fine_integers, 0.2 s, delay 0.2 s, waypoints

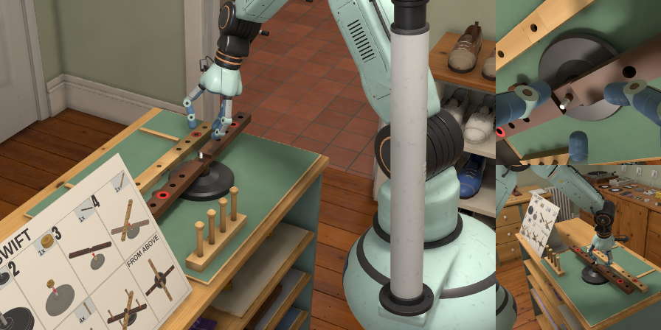R 478 -101 980, 15 29 -95, -86 -44 -27, 51, tips 0 -35 146, 28 16 145, -29 17 145. Base. Camera -315 1208 1863, 39 -74 -54, -88 -48 2
47798,-10072,98021,-24161,14406,230,5089,0,-3462,14605,2834,1635,14547,-2856,1654,14528,0,0,0

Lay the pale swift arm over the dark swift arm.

50501,-7195,97817,-28283,6149,-2889,5797,0,-3711,14724,3193,1875,14656,-3201,1872,14644,-38,30,0
